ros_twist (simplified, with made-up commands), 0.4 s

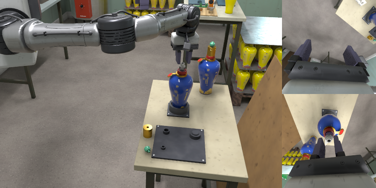R 645 -246 247, 0 0 -100, -99 11 0, 28. L 558 89 379, 0 0 -100, 0 -100 0, 94. Camera 258 -1183 724, 19 82 -54, 97 -23 0

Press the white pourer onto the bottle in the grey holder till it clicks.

right_twist: {linear: {x: 0.000, y: 0.000, z: 0.000}, angular: {x: 0.00, y: 0.00, z: 0.00}}
right_gripper: {position: 0.000}
left_twist: {linear: {x: 0.000, y: 0.000, z: 0.000}, angular: {x: 0.00, y: 0.00, z: 0.00}}
left_gripper: {position: 0.094}
